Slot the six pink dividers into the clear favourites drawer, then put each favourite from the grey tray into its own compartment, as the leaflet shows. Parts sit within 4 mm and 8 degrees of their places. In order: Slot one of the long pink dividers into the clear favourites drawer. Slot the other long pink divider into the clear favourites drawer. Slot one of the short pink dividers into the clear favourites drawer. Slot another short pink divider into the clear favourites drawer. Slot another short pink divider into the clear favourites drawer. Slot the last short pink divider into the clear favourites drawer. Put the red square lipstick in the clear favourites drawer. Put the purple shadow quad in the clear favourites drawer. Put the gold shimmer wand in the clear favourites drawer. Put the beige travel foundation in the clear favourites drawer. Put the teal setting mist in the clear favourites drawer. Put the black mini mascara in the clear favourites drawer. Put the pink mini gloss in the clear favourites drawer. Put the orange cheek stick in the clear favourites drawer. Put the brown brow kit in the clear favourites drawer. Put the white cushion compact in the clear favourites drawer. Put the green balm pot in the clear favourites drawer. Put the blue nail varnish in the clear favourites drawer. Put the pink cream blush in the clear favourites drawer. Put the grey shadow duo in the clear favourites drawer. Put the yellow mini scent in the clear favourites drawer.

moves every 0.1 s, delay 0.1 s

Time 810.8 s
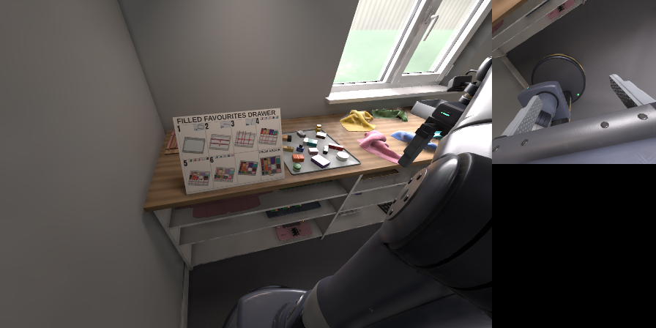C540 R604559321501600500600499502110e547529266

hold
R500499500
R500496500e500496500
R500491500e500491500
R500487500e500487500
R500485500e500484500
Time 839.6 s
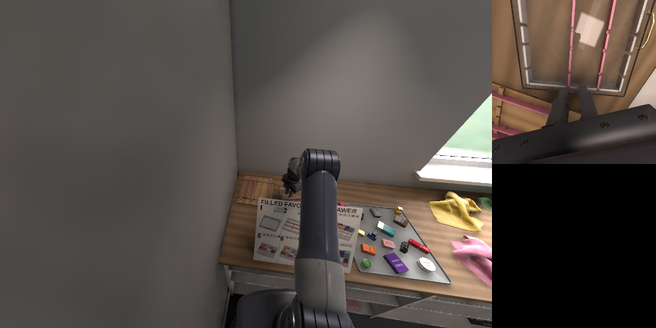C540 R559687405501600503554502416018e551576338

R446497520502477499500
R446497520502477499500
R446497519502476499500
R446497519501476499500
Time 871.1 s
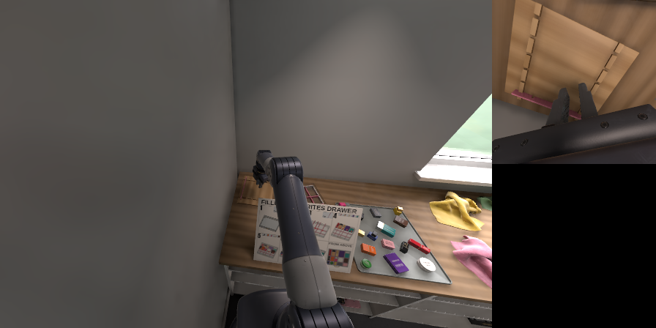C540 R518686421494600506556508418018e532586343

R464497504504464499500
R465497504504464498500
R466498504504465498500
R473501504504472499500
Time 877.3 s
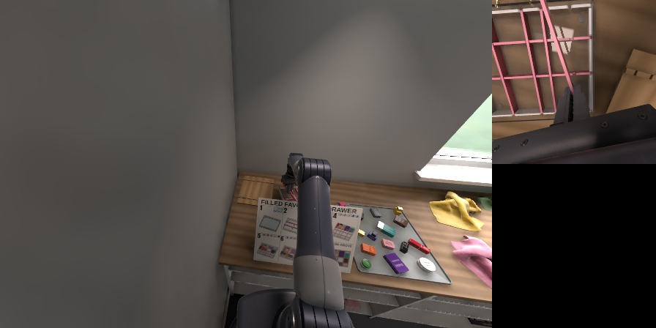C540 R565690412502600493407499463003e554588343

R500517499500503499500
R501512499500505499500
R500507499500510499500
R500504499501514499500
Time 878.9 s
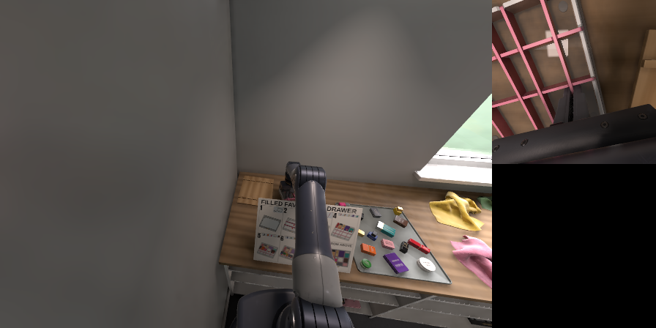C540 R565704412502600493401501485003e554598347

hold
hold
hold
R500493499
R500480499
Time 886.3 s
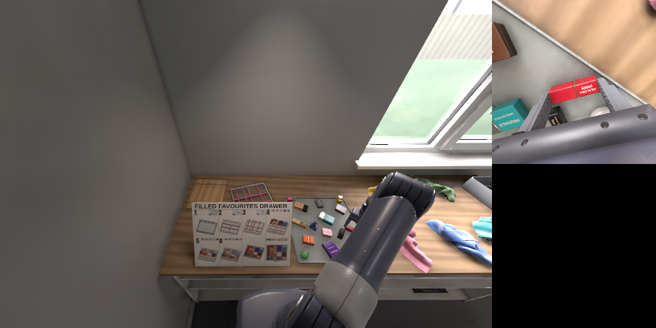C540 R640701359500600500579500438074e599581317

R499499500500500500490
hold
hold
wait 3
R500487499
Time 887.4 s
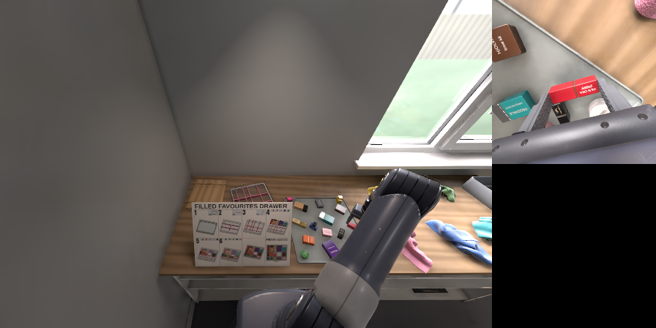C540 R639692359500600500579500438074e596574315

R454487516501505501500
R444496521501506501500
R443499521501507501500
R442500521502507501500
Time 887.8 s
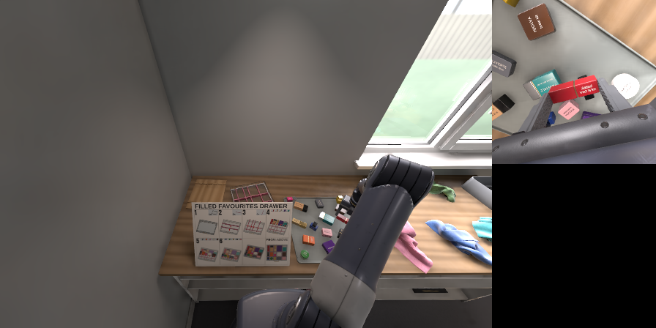C540 R622685365500600502574501433074e586566317

R442500521502506501500
R442500521501506501500
R443500521501507501500
R443500520502507501500
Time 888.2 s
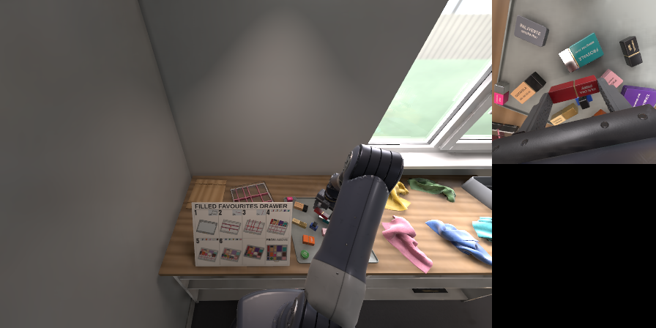C540 R596685375500600504567503426074e572562323

R442500521502506502500
R443500520501506502500
R444501521501506501500
R444500521502506501500
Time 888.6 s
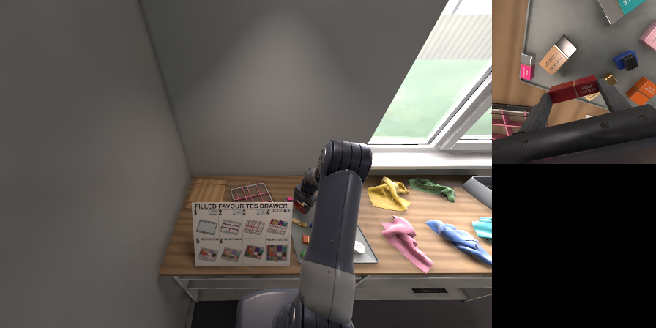C540 R570685383499600506559506420074e558562327

R443500521502506502500
R442500520501506502500
R443500520501507501500
R443500521502507501500
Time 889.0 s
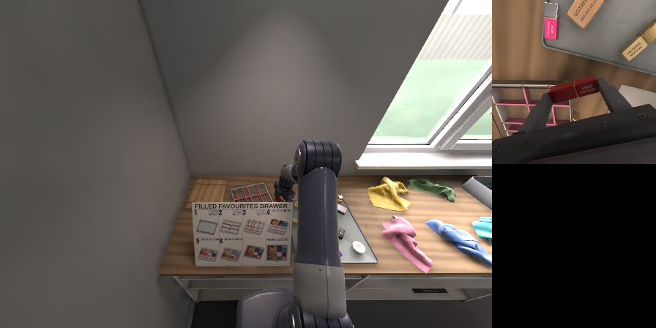C540 R545686393498600508551508414074e544564332

R444500520502506502500
R443500520501506502500
R443500520501506502500
R444500520502506502500
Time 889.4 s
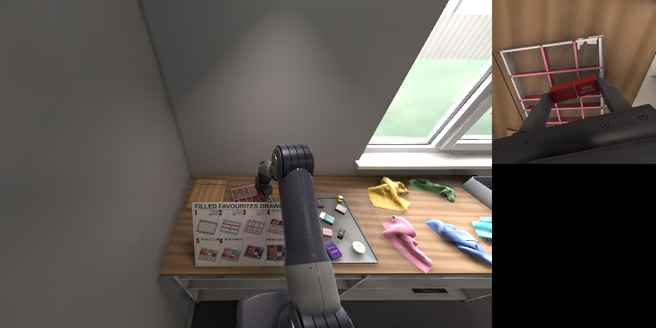C540 R519686402497599510542510410074e530570335

R445500520502506502500
R445500520501506501500
R448501519501506501500
R464505513501504501500
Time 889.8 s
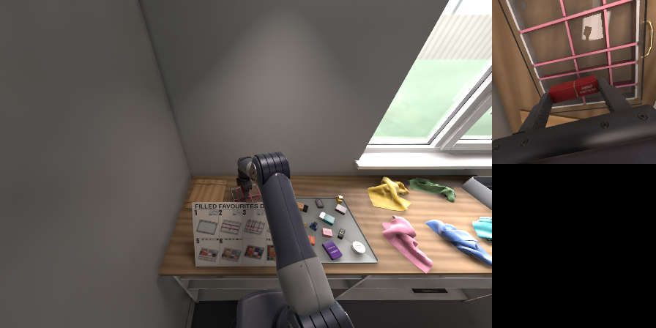C540 R494687411496599512533512406074e517580338

R479509507501502501500
R492507503501501501500
hold
hold
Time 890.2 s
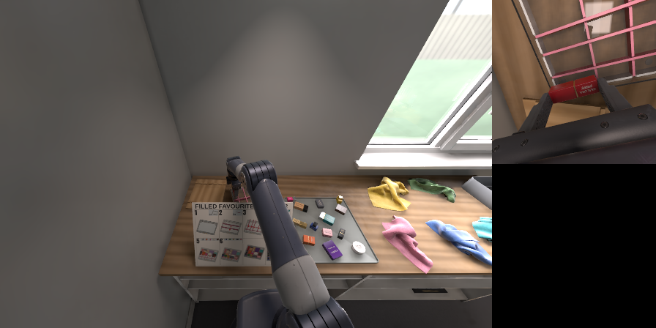C540 R483690415496599513528514405074e511588339

hold
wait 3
R502498499
hold
R502499499
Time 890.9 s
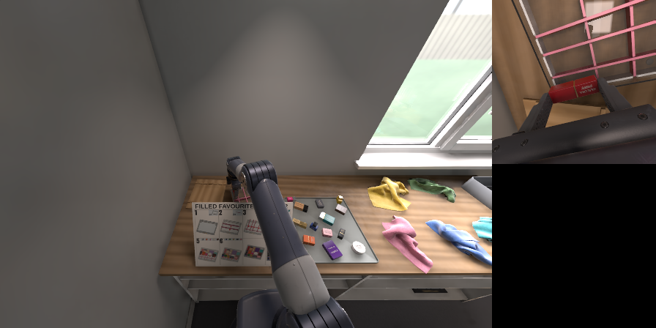C540 R483690415496599513528514405074e512588339

hold
hold
R500506499
R499513499
R500515499
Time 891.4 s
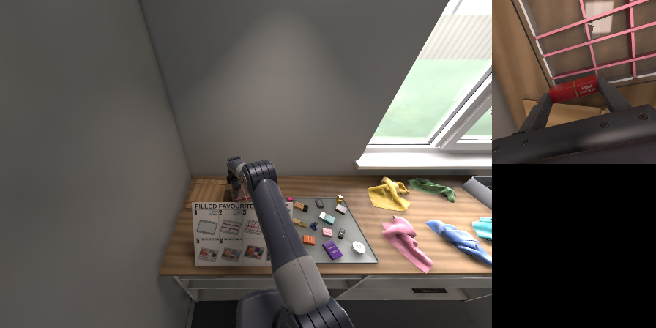C540 R483691415496599513528514405074e512588340

R501512500501501501500
R501511500
R501510499
R501505499
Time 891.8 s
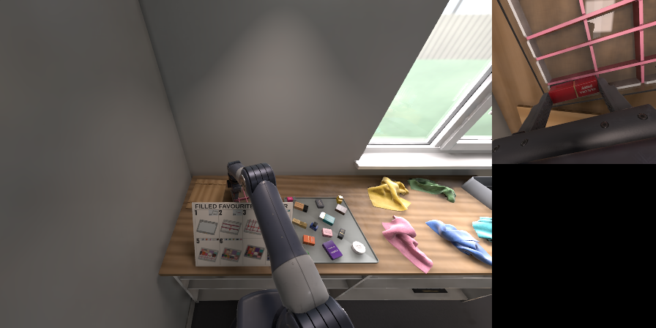C540 R483697415495599514527514405074e511592341

hold
hold
R501500499500500500510
R501500499500500500503
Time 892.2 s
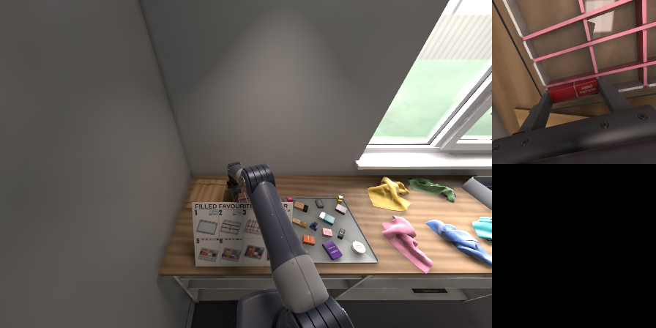C540 R483699415495599514527514405074e511593341

R500494499
R501484498
R502476496
R503473495500499500500
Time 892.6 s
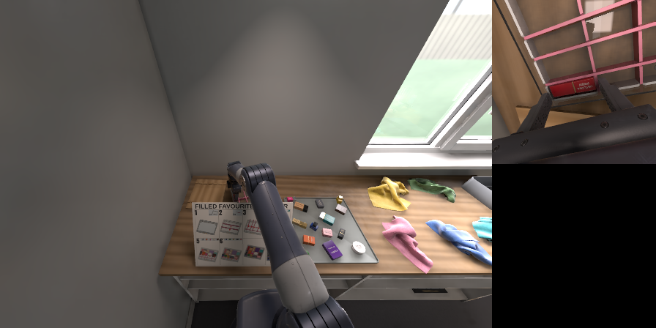C540 R483696414495599514527514405077e511591340

R514475492500493499500
R532482487499483497500
R547490483499474496495
R555496481499470496500
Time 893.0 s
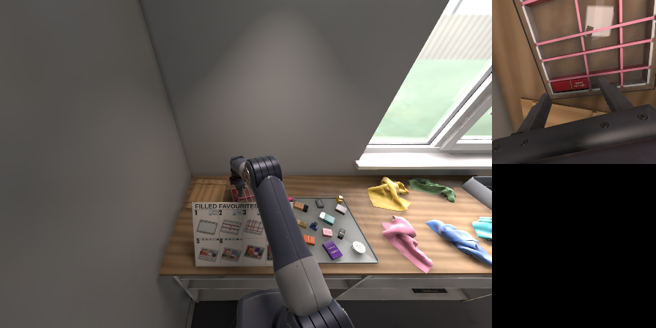C540 R493686410496599512545513411077e518578337

R558500481499468496500
R559501481498467496500
R558500480498467496500
R559500480498467496500
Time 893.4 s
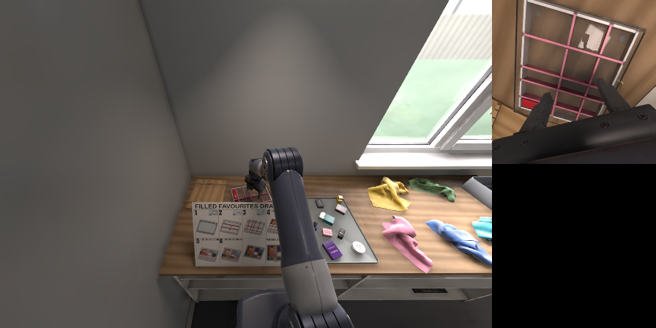C540 R515686403497600509578508438072e528572336

R558500480498468496500
R559501480498468497500
R557501477498469497500
R554501473498472498500
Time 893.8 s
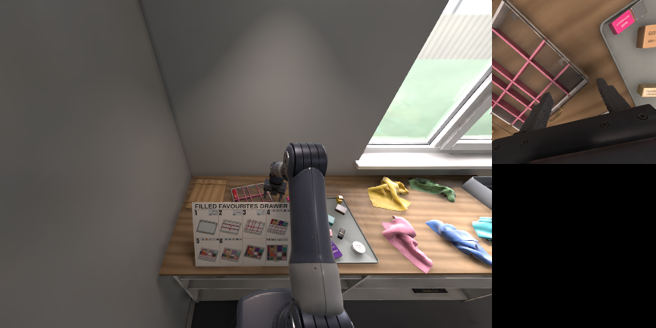C540 R541686395498600505598502482072e542567334

R553500469498476498500
R551500466499480498500
R547500461499484499500
R545501457499488499500
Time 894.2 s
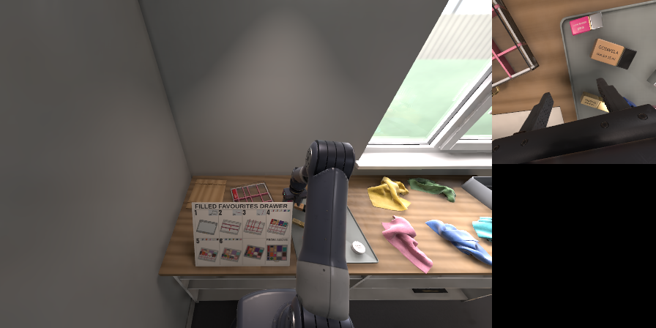C540 R564687383500600502598500520072e555563329

R542501454499492499500
R539501451499495499500
R535500450
R534500450
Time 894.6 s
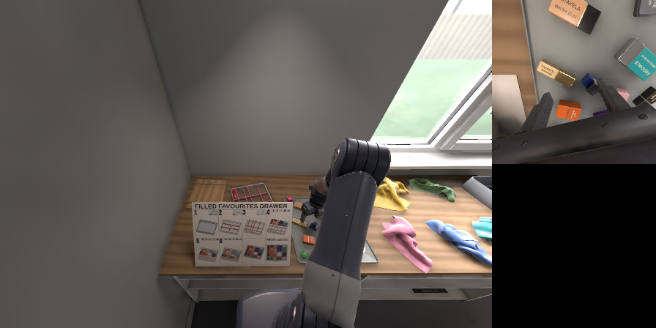C540 R583688363500600501594500533072e566558321

R533501450
R533501450
R527504458
R517509473
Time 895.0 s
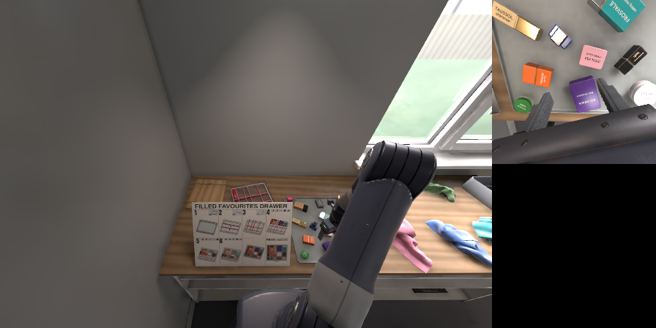C540 R598688342500600501594500533072e577554310

R508510487
R503504496
hold
hold
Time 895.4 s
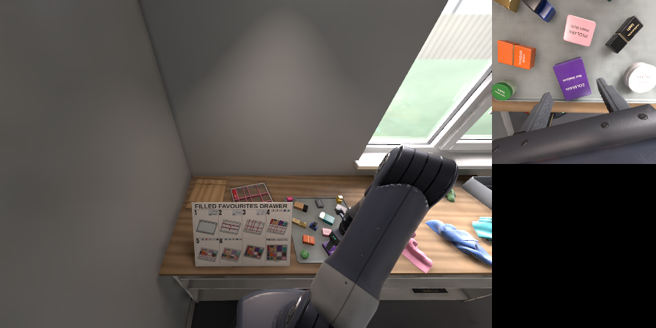C540 R603691334500600500594500533072e582555308

R500500500
hold
hold
R498500500
hold
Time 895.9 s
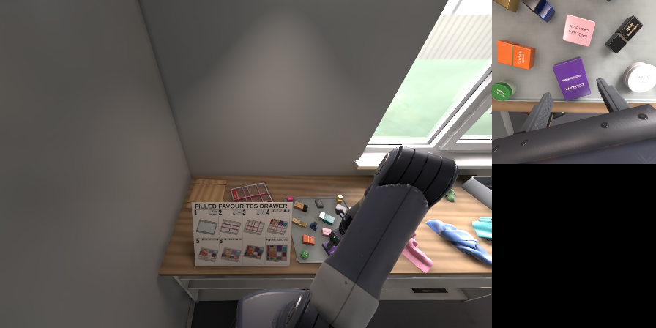C540 R603691334501600500594499533072e582555308

hold
R500500499
hold
R500501500
R500507500500499500500
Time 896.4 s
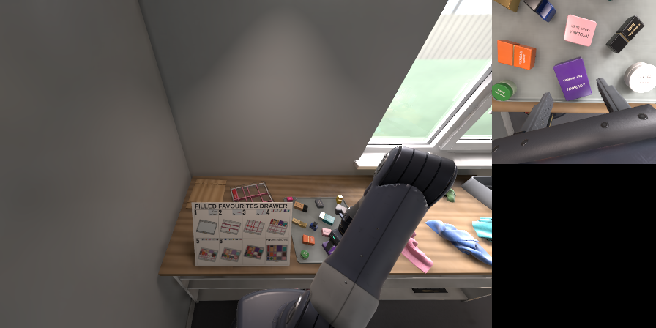C540 R603691334501600500594499533072e582555309

R499514500
R499518501
R500517500
R500514500
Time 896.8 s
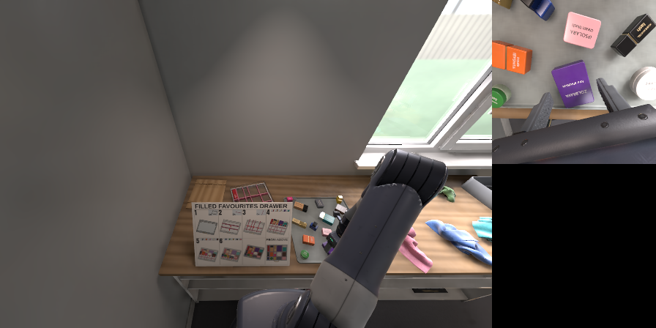C540 R603699335500600500594500534072e585560313

R500511499
hold
R500501500
hold
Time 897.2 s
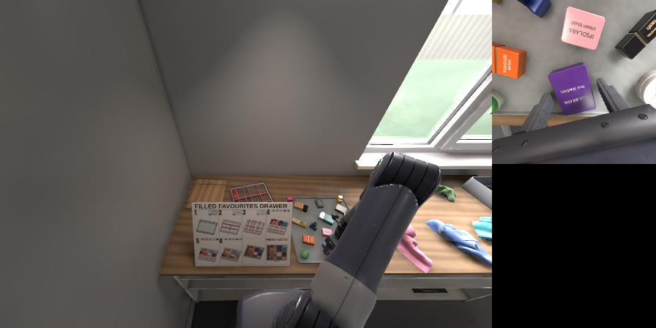C540 R603702335500600500594500534072e586563314

R499500500501499500460
R500499499501499500460
R500499499500500500460
R500500499500500500460
R499500500500500500490
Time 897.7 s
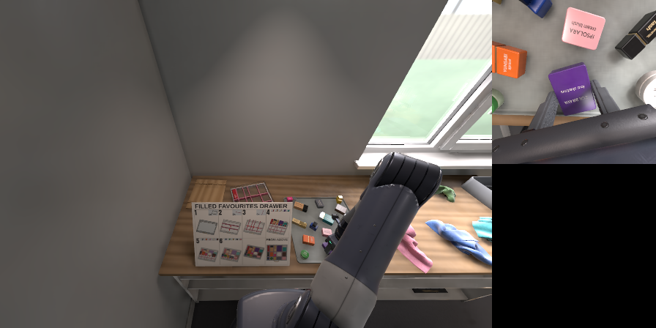C540 R603702335500600501594499535054e586563314

R499500499500500500490
R500500499500500500490
hold
R500500500
hold
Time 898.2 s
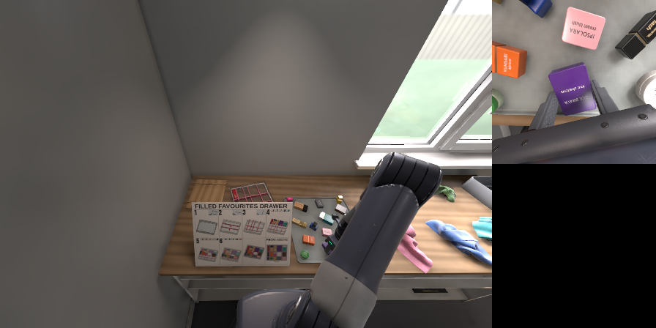C540 R603702335500600501594499535053e586563314

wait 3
R500489500
R499477500
R498468501
R495466505
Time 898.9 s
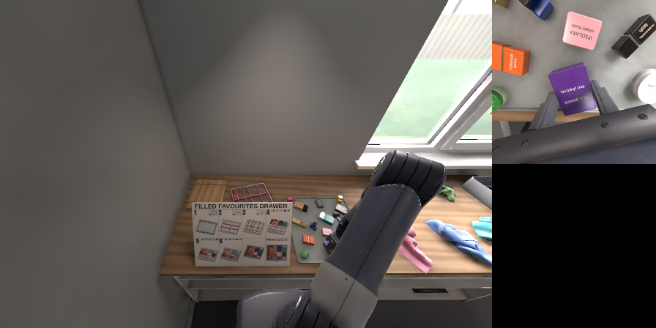C540 R602697335500600501594499535053e584559311

R484474518
R472484532
R466493540500501500500
R464498543
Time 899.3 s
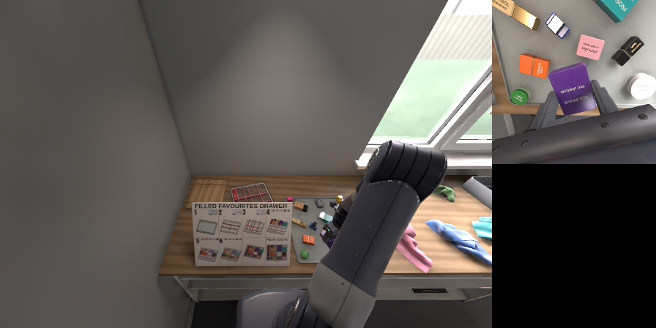C540 R596686343501600501594499535053e574552310

R463501543
R463501543
R463500544500501501500
R463501543
